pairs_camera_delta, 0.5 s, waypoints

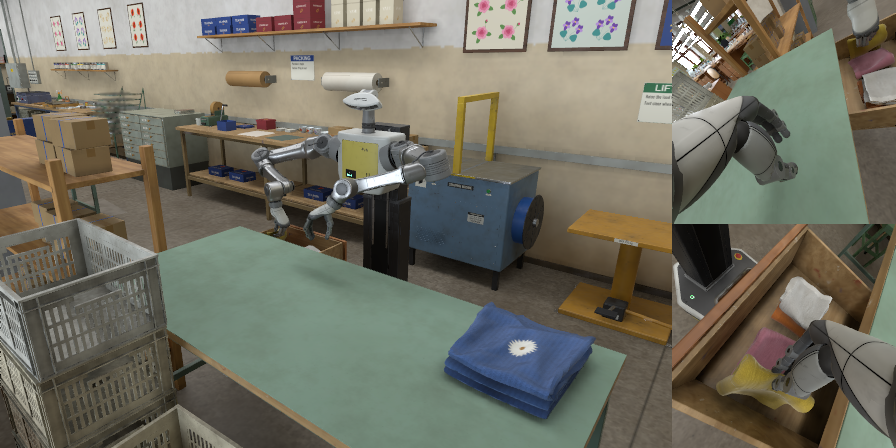R -290 48 2380, -34 74 58, 68 62 -40, 2, tips 16 34 135, 26 51 135, 4 52 136, -11 52 131. L -65 47 1901, 1 94 33, 98 5 -18, 42, tips 14 -22 134, 24 -79 135, 6 -80 135, -11 -80 131. Base. Camera 1600, -1 -94 -33

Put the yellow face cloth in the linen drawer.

R: position x=+32 y=+33 z=-16 rotation rx=-2.4 ry=+1.0 rz=-2.7 grip=-2 thumb thumb_x=+5 thumb_y=+38 thumb_z=-15 index index_x=-6 index_y=-17 index_z=-8 middle middle_x=+1 middle_y=-11 middle_z=-6 ring ring_x=+0 ring_y=+1 ring_z=+0 | L: position x=+0 y=+0 z=+0 grip=-1 thumb thumb_x=+0 thumb_y=+1 thumb_z=+0 index index_x=+0 index_y=+0 index_z=+0 middle middle_x=+0 middle_y=+0 middle_z=+0 ring ring_x=+0 ring_y=+0 ring_z=+0 | base forward=+0 left=+0 turn_left=+0.0
